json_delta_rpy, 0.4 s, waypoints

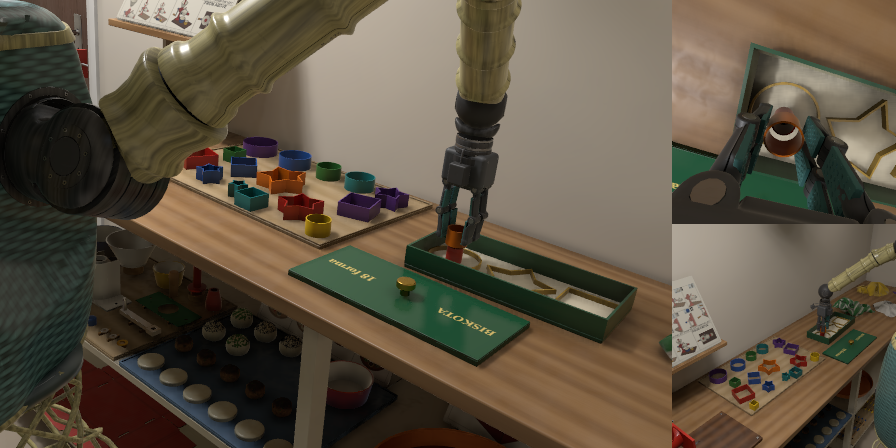R 620 -527 73, 0 0 -100, -18 -98 0, 38. Base. Camera -545 -835 533, 84 40 -37, 46 -88 9

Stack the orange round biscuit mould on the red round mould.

{"arm": {"position": {"x": 0.8, "y": -0.6, "z": -32.0}, "rotation": {"roll": 0.0, "pitch": -0.1, "yaw": 0.0}, "grip": 0.29}, "base": {"forward": 0.2, "left": 0.0, "turn_left": 0.0}}
